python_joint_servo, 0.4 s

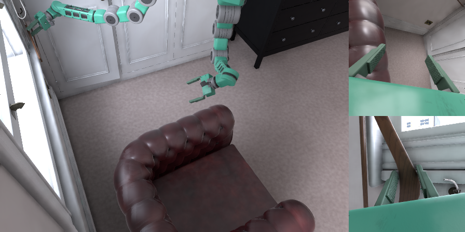R joints 80 29 30 34 98 -78 23, 332 -906 494, 95 -26 -19, 22 9 97, 45. L joints 20 -20 31 110 120 -151 -163, 374 172 452, 17 -76 -62, -84 -44 30, 104. Torso joints 206. Base. Camera 1425 418 1661, -57 -18 -80, -35 94 4
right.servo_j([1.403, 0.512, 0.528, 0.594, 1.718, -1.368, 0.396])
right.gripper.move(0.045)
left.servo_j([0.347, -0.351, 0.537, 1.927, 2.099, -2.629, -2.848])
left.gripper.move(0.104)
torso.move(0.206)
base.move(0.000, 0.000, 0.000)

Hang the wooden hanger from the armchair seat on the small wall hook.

right.servo_j([1.402, 0.511, 0.525, 0.595, 1.719, -1.365, 0.390])
right.gripper.move(0.072)
